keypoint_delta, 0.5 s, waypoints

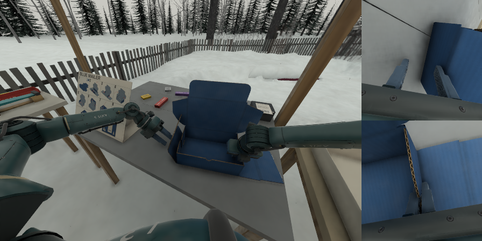R 241 443 330, 8 92 39, 98 0 -21, 3. L -61 418 394, 71 69 -15, 66 -73 -19, 50. Base. Head 14 37. Camera 461, 0 61 80, 100 0 0

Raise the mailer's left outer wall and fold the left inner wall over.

R500511500505500499497500501 L522463489518469503519493513 B500500500
